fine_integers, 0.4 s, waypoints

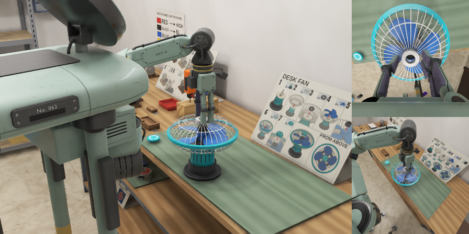R 588 57 222, 0 0 -100, -31 -95 0, 54. Base. Camera -253 -829 704, 59 72 -37, 77 -64 -2
58764,5729,22182,31005,-5007,21,5420,0,0,0

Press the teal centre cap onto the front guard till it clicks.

58974,8756,25384,31025,-4895,-16,6659,8,-40,0
